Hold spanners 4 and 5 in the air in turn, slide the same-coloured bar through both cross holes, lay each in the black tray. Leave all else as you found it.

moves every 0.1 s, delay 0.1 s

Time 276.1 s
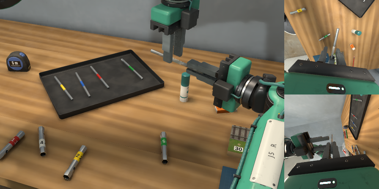C537 R525602406425500566500600500007e521618289 L515599410500600500566500575028e423556416

R527498474 L449511493500507500500e458502524
R536499466 L446522492500510501500e456508525
R542499460 L446527491500511501500e457512523
R543498459 L447529491499511501500e458516521
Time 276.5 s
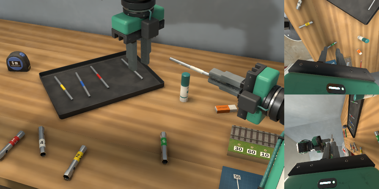C537 R538602395425500566500600500007e524617284 L494605407500600501574499567028e405556426

R540499463 L447530491499511501500e458518519
R532498469 L447530492499511500500e458518516
R522498478e497489508 L446530492500511500500
R512499486e495495511 L447529492500512500500
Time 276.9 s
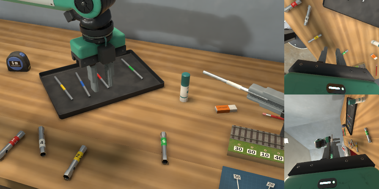C537 R554601381425500566500600500007e528612280 L472617404501600500583499555028e386562434

R503500494 L447529492499512501500
L448530492499511501500
R499499498 L449531492500511501500
L453532492500510501500
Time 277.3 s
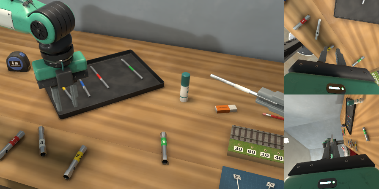C537 R556602379425500566500600500007e527611282 L451630401501600500591499541028e367571437

L461532493500509500500
L471529494500507500500e476514499
L481522496
L490513498500502501500
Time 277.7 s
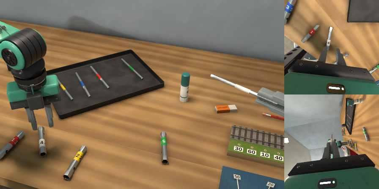C537 R556602379425500566500600500007e527610282 L435644399501600500596499529028e350580437

L496506498
L499501499500500500500
hold
hold
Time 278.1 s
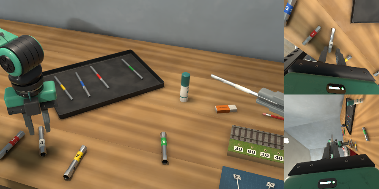C537 R557602379425500566500600500007e527611282 L434646399500600500596500529028e350581437

hold
hold
R498499497 L500498498
hold
hold
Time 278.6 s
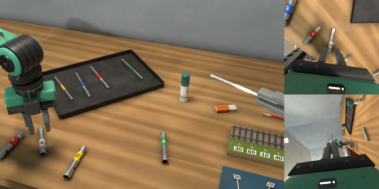C537 R556602379425500566500600500007e527611282 L434646399500600500596500529028e350581437

L500499499
hold
L500500499
L499506499
L498514499
L497522499
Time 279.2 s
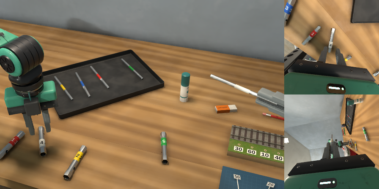C537 R556602379425500566500600500007e527611282 L434647399500600500596500529028e350582437

L497526499500499500500
L498522499
L499514498
L499507498
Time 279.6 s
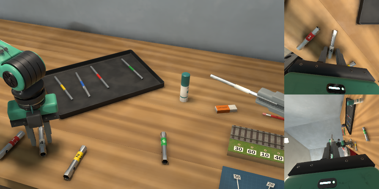C537 R556602379425500566500600500007e527611282 L433657399500600499596500529028e350585438

hold
hold
hold
L500498499500500500472
hold
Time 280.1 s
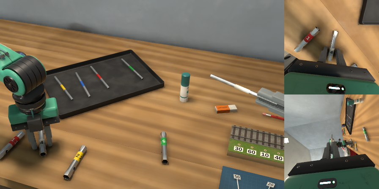C537 R556602379425500566500600500007e527611282 L433659399500600500596500529028e350586438

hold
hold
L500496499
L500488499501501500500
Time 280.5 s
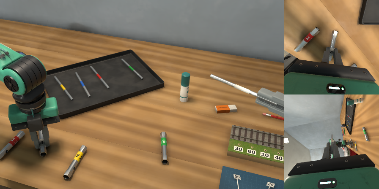C537 R556602379425500566500600500007e527611282 L433658399500600499596500529014e350586438

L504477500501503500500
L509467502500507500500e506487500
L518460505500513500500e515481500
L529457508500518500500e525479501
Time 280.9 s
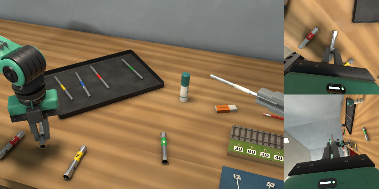C537 R556602379425500566500600500007e527611282 L435650399500600500597500525015e351583438

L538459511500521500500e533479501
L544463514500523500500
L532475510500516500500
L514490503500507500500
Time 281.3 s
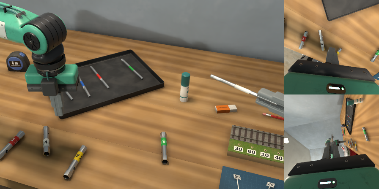C537 R556602379425500566500600500007e527611282 L450634404500600500600500496000e363574438

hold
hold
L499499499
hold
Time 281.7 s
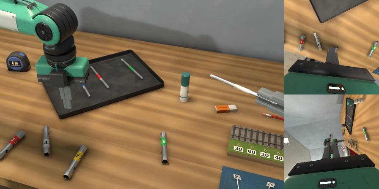C537 R556602379425500566500600500007e527611281 L453631405500600500599500489000e366573438

L497502497500498500528
L492506495500495500500
L484513492500492500500
L477519490501487500500
